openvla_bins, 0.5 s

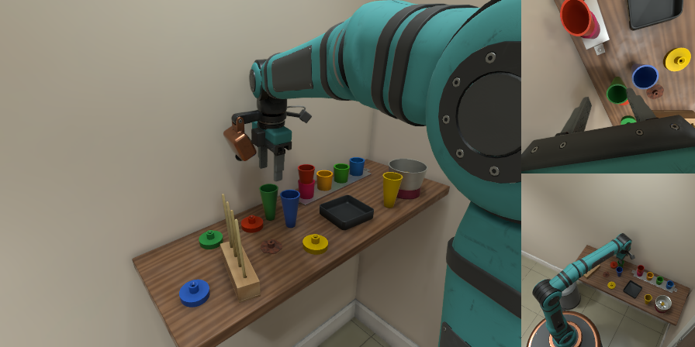R 25 -10 782, 0 87 50, 48 44 -76, 64. Base. Camera 458, -6 -90 -42

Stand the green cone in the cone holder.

124 142 122 117 167 138 147 128 128 128
